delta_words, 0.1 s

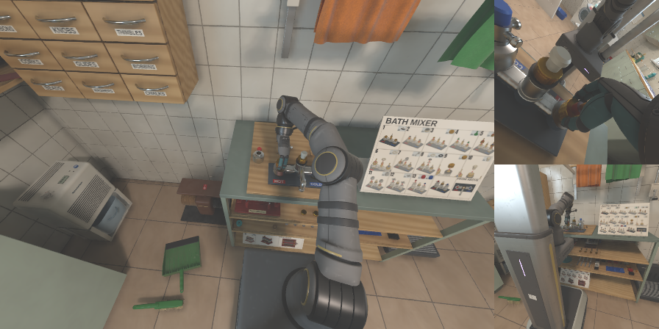R 139 550 460, 0 100 0, -16 0 -99, 34, tips 13 15 105, 18 61 105, 3 62 105. Base. Camera 1405, 0 77 63, 100 0 0

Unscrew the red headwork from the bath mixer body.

R left 1 ccw 4 close 15t500528492i499482495m501490496 B500500500
